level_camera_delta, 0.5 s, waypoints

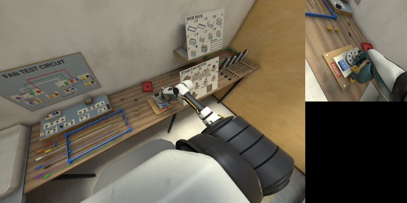R 110 660 483, 1 100 0, -85 1 53, 24, tips 15 28 124, 24 66 125, 6 66 125, -9 40 66, -21 39 58. Base. Head -29 55. Camera 1553, 0 82 57, 100 0 0

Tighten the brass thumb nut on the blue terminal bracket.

R499499500499494501495t500504500i500496500m500496500r500500500l500500502 B500500500
